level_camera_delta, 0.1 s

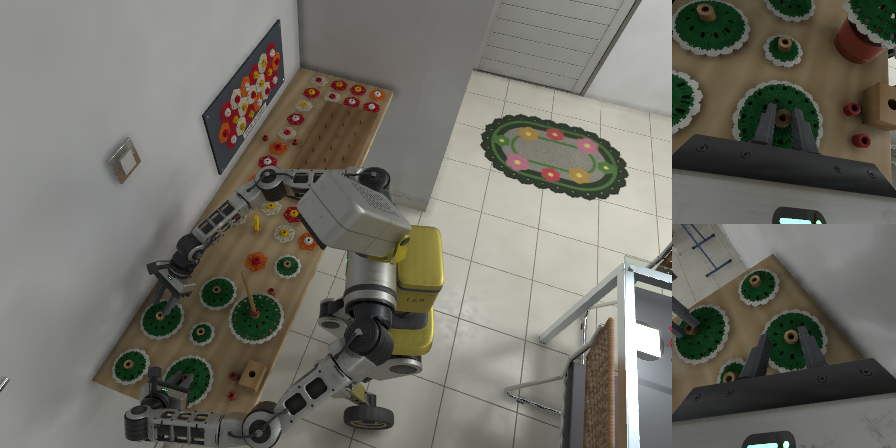R -470 1207 536, -48 71 -52, -74 0 68, 40. L -378 1248 343, 17 71 68, 97 0 -25, 23. Base. Camera 1288, 2 82 57, 100 -3 0

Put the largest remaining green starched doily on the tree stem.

R490503497500502500500 L501476502500500500499 B500500500
